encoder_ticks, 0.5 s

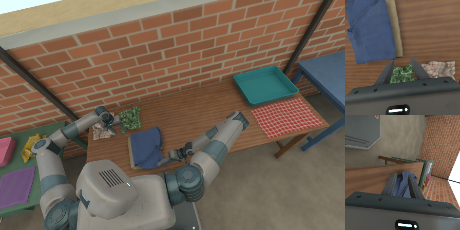R joints 71 54 -133 124 -114 -4 -115, 336 -98 62, 0 84 -54, 1 54 84, 39. L joints 79 33 -90 95 -98 81 -117, 630 145 162, 0 -7 -100, -2 100 -7, 60. Torso joints 794. Base. Camera -53 -218 1198, 56 -4 -83, -23 -97 -11
2859,2664,534,3458,753,2001,735,39,2951,2423,1020,3128,934,2968,719,60,794,0,0,2048

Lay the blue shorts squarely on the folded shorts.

2692,2651,729,3430,745,2099,713,39,2951,2423,1019,3127,934,2968,718,60,794,0,0,2048
